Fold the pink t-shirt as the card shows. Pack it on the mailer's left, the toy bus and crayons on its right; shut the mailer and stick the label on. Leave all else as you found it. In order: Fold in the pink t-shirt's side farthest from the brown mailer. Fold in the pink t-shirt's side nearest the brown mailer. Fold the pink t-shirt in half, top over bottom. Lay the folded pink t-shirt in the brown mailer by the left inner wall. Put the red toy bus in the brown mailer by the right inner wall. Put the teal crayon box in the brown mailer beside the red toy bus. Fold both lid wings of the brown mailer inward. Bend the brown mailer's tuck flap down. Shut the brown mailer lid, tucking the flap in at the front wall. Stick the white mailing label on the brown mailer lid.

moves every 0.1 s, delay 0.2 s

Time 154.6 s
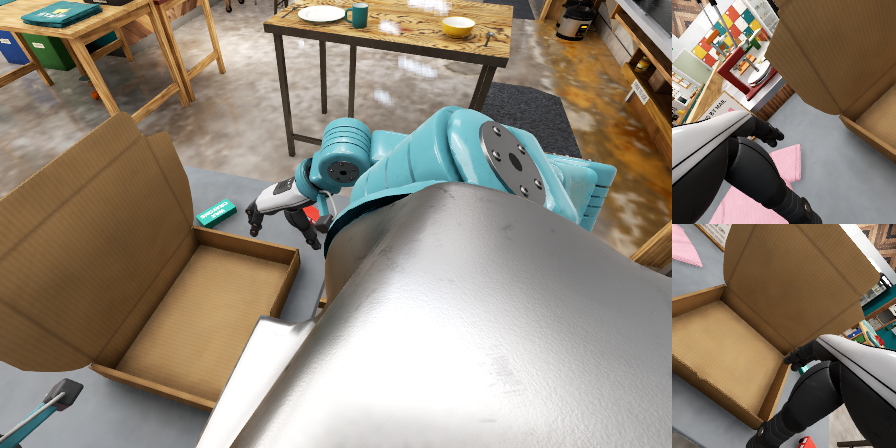C550 R477614342500600500404500528096t515488623i521606624m504606625e572572328 L414612258500600500596500472096t515512623i521394624m504394625e413563182 E428549

hold
E508500
E529500
E560501
E593502
E621502
E640502
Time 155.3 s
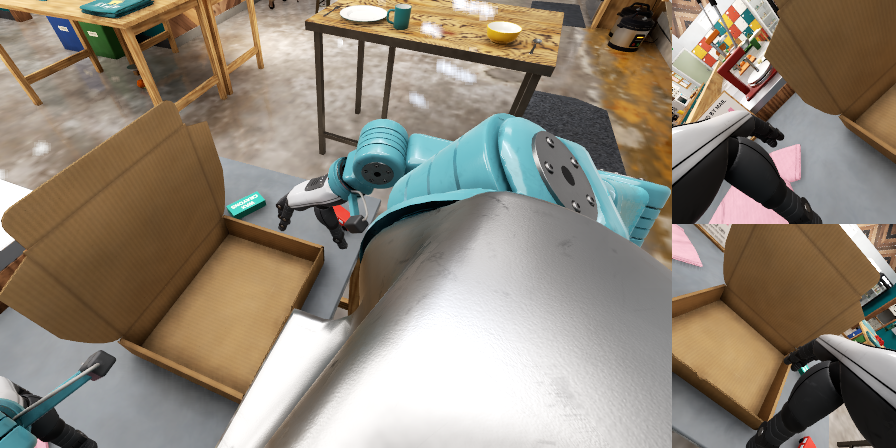C550 R495614345500600500410500543096t515488623i521606624m504606625e586572316 L419612272500600500590500457096t515512623i521394624m504394625e407563196 E437549

E648502
E646503
E633503
E610502
E579501
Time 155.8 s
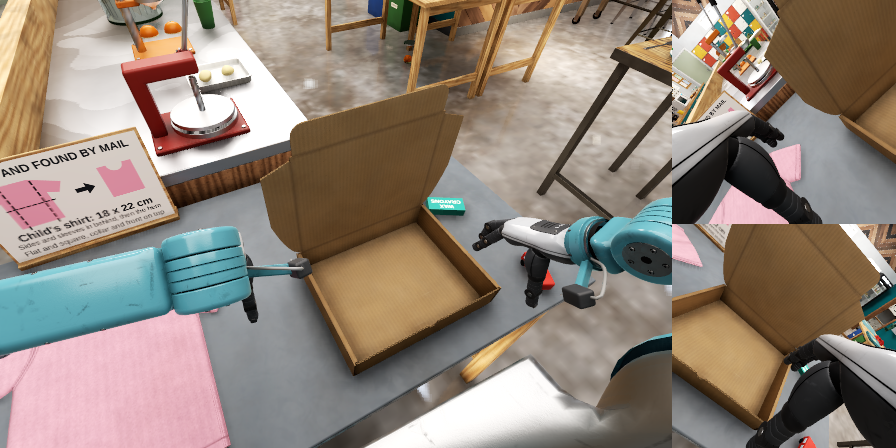C551 R576614318500600500464500593096t515488623i521606624m504606625e623572234 L471612317500600500536500407096t515512623i521394624m504394625e410563271 E480550

hold
hold
hold
hold
hold
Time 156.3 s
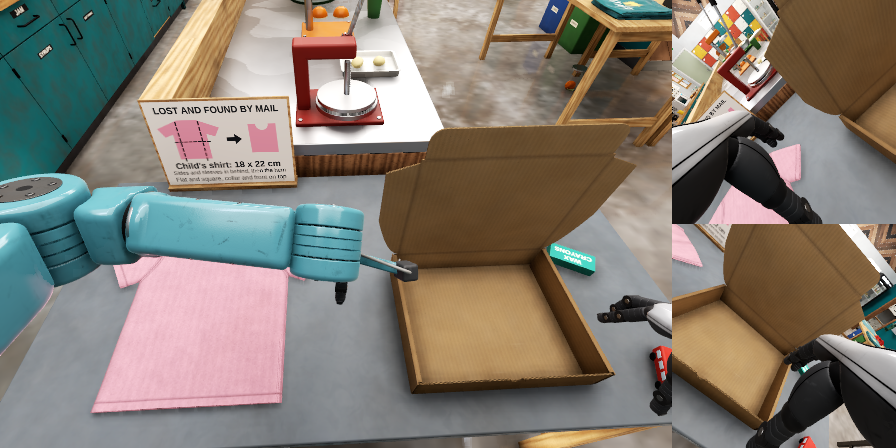C551 R601614288500600500498500600096t515488623i521606624m504606625e617572193 L502612323500600500502500400096t515512623i521394624m504394625e429563300 E500550

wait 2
E496500
E477500
E446500
E414500
E395500
E395500
